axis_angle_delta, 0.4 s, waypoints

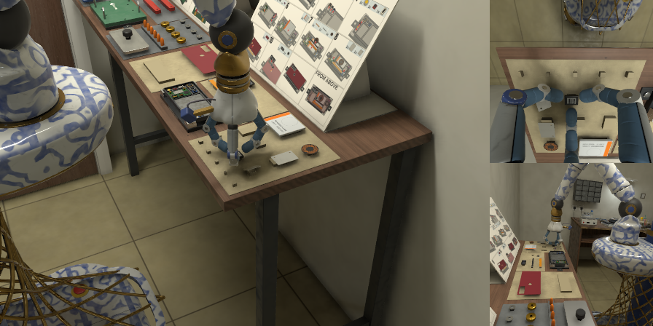R 403 -199 814, 0 0 -100, 50 87 0, 28, tips 0 -22 133, 19 11 132, -19 11 132. Base. Camera 37 -980 1436, 35 72 -60, 89 -45 -2

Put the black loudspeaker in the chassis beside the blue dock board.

position: 0.0 0.0 -0.3; rotation: -0.31 -0.59 0.74 0.4; gripper: 2.6; thumb: 0.0 0.2 0.0; index: -0.2 -0.1 0.0; middle: 0.2 -0.1 0.0
base: 0.0 0.0 0.0
